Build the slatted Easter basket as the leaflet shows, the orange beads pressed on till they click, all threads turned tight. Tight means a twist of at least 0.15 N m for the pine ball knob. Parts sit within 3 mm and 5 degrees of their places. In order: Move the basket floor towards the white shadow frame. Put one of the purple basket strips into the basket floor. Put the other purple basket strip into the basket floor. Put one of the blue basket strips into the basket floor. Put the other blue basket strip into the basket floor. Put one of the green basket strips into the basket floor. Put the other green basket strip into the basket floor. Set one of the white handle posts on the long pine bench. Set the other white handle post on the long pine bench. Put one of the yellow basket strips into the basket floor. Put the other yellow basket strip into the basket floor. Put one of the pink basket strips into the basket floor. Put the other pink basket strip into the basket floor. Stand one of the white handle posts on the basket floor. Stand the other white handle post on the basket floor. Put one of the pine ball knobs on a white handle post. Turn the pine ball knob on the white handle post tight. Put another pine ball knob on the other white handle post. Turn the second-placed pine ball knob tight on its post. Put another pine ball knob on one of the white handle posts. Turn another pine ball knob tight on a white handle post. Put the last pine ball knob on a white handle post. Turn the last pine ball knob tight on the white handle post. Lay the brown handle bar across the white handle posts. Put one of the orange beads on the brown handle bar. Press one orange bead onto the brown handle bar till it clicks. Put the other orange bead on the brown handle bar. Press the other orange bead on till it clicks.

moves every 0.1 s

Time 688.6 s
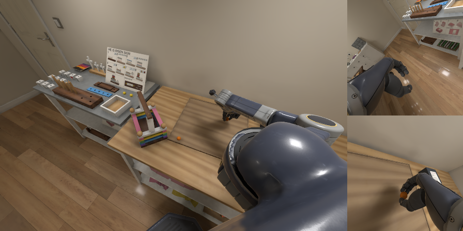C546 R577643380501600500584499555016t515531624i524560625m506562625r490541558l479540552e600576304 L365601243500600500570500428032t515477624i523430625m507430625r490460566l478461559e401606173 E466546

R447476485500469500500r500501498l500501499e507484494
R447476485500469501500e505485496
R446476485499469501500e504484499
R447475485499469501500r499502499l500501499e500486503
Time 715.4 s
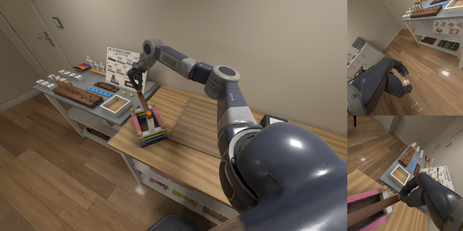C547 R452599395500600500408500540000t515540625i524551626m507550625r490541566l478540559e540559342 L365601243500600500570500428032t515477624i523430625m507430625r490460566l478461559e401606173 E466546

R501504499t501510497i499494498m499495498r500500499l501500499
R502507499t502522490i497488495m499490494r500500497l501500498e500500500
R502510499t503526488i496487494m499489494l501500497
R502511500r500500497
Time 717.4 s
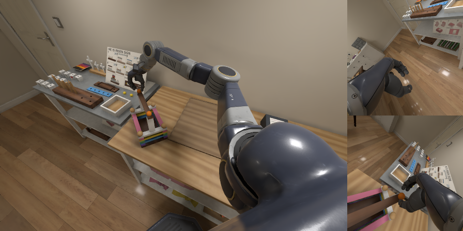C547 R452600395500600500408500540031t515525625i524569625m506573626r490540566l479539559e540559342 L365601243500600500570500428032t515477624i523430625m507430625r490460566l478461559e401606173 E466546

R501504499m500494499
R501506500
R501506500
R501504499
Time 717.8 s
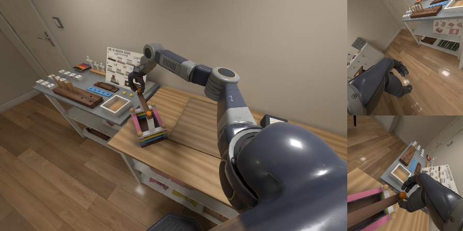C547 R452603395500600500408500540029t515525625i524569625m506569625r490540566l479539560e540560342 L365601243500600500570500428032t515477624i523430625m507430625r490460566l478461559e401606173 E466546

R501502499
hold
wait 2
Rt500506500i500497501m500495500
hold
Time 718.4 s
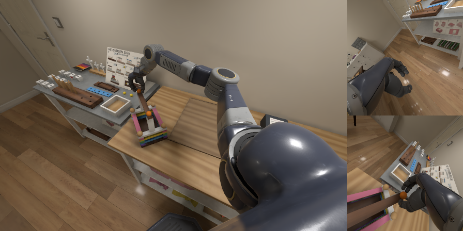C547 R452604395500600500408500540028t515525625i524569625m506569625r490540566l479539560e540561342 L365601243500600500570500428032t515477624i523430625m507430625r490460566l478461559e401606173 E466546

Ri500496500m500495500
Rt500505500i500494500m500495500
Rt500500499i500494500m500500499
Ri500494500
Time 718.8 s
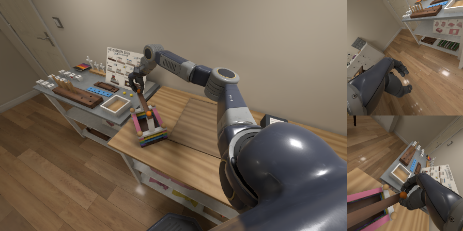C547 R452604395500600500408500540019t515530625i524563626m506564626r490540566l479539560e540561342 L365601243500600500570500428032t515477624i523430625m507430625r490460566l478461559e401606173 E466546

R501500499t500504499i500498499m500497499
Rt500508499m500495500r500500498l500500498
R502499499i499499499m500496500r500500497
R502498499l500500497
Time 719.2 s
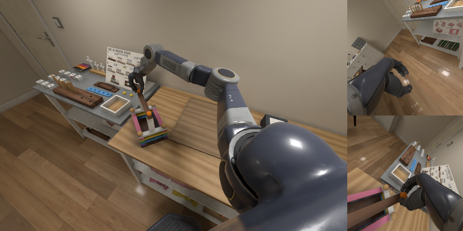C547 R452604395500600500408500540017t515531625i524562625m506564626r490540564l479539558e540561342 L365601243500600500570500428032t515477624i523430625m507430625r490460566l478461559e401606173 E466546

R501497500i499498499m500496498r500500497
R501496500r500501498l500501498
R502496499
R502497499
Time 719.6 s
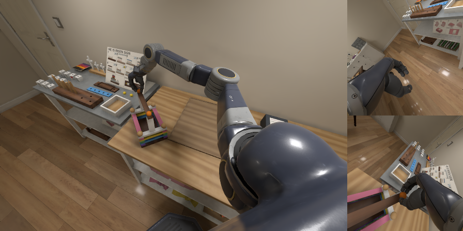C547 R452603395500600500408500540016t515532625i524561625m507564626r490541561l479540556e540560342 L365601243500600500570500428032t515477624i523430625m507430625r490460566l478461559e401606173 E466546

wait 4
Rt500502499i500499500m500498499
Rt499500500i500501500m500500501
Rt500498500i500502500m500502500
Rt500497500i500503500m500503500
Rt500496500i500504500m500504499
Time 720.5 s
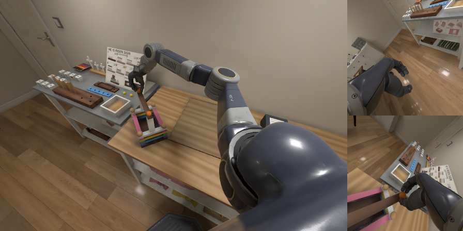C547 R452602395500600500408500540018t515531625i524563625m507565625r490541561l478540556e540560342 L365601243500600500570500428032t515477624i523430625m507430625r490460566l478461559e401606173 E466546

Rt500491500i500508500m500508500r500500501l500500501
Rm500505500r500500502l500500502
Rr500499503l500499503
Rr500499503
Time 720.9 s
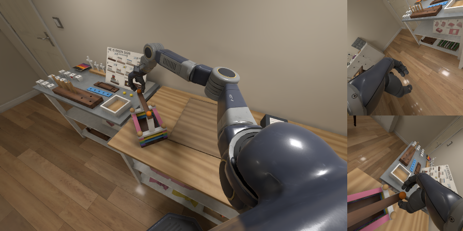C547 R452602395500600500408500540034t515523624i524571625m507572625r490540564l478539558e540560342 L365601243500600500570500428032t515477624i523430625m507430625r490460566l478461559e401606173 E466546

Rr500500502
Rr500500502l501500501
hold
R501497499
R501493499
R502487498
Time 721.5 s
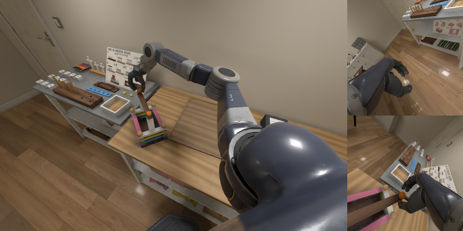C547 R452601395500600500408500540034t515522624i524571625m507572625r490540566l479539559e540560342 L365601243500600500570500428032t515477624i523430625m507430625r490460566l478461559e401606173 E466546

R503480497
R507477493e506485499
R513477487e515487498
R518479482e521489497
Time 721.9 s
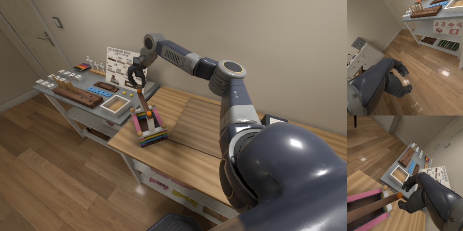C547 R455592392500600500408500540034t515522624i524571625m507572625r490540566l479539559e544555342 L365601243500600500570500428032t515477624i523430625m507430625r490460566l478461559e401606173 E466546

R522480479
R524482477
R522483477
R518485481
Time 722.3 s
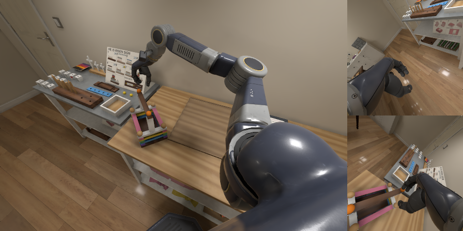C547 R464584383500600501408500540034t515522624i524571625m507572625r490540566l479539559e556551339 L365601243500600500570500428032t515477624i523430625m507430625r490460566l478461559e401606173 E466546

R513490487
R507494492
hold
R501499499
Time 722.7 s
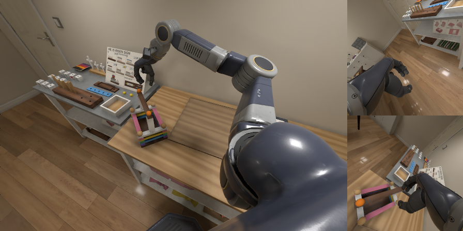C547 R468581379500600500408500540034t515522624i524571625m507572625r490540566l479539559e560550338 L365601243500600500570500428032t515477624i523430625m507430625r490460566l478461559e401606173 E466546

hold
hold
hold
hold
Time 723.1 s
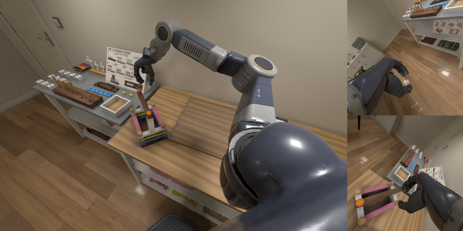C547 R468581379500600500408500540034t515522624i524571625m507572625r490540566l479539559e560550338 L365601243500600500570500428032t515477624i523430625m507430625r490460566l478461559e401606173 E466546

hold
hold
hold
hold
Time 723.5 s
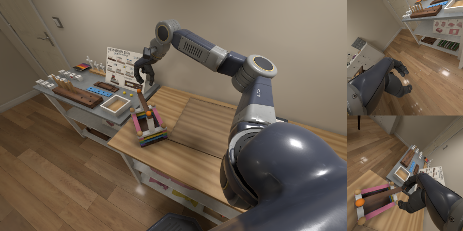C547 R468581379500600500408500540034t515522624i524571625m507572625r490540566l479539559e560550338 L365601243500600500570500428032t515477624i523430625m507430625r490460566l478461559e401606173 E466546

done
